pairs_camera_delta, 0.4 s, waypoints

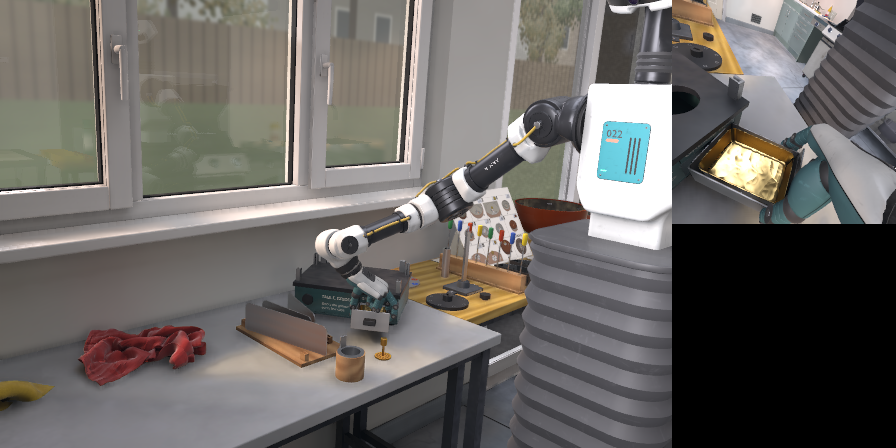R 93 232 1533, -3 92 40, 99 8 -12, 82, tips 15 -2 125, 23 96 127, 6 93 125, -10 43 56, -22 42 51. Base. Camera 1394, 4 -97 -22

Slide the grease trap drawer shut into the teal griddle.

position x=+7 y=-2 z=+4 rotation rx=+0.3 ry=+0.6 rz=-0.2 grip=-15 thumb thumb_x=+2 thumb_y=+34 thumb_z=-1 index index_x=-1 index_y=-10 index_z=+2 middle middle_x=+0 middle_y=-18 middle_z=-2 ring ring_x=+0 ring_y=-1 ring_z=+0 little little_x=+1 little_y=+0 little_z=+0 | base forward=+0 left=+0 turn_left=+0.0
